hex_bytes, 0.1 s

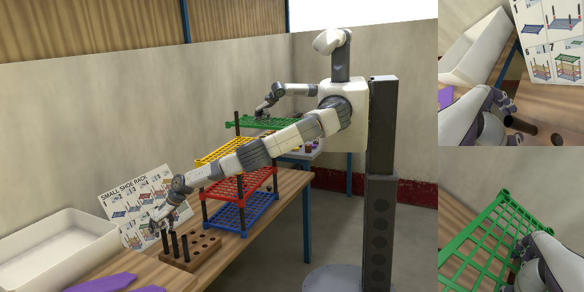R 210 497 1961, 0 100 0, -82 0 58, 33, tips 16 13 124, 16 76 125, 6 45 62, -10 43 56, -22 42 51. L -290 705 1183, 1 100 0, 99 -1 17, 35, tips 15 -22 124, 24 -71 126, 7 -72 125, -10 -40 66, -21 -39 60. Base. Camera 848, -3 30 95, 100 10 0

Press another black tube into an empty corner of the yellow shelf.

800800800800800800D07800800800800800800800800800800800800800800800800803806800800800A38800800800800800800800800800800800800800800800800800800
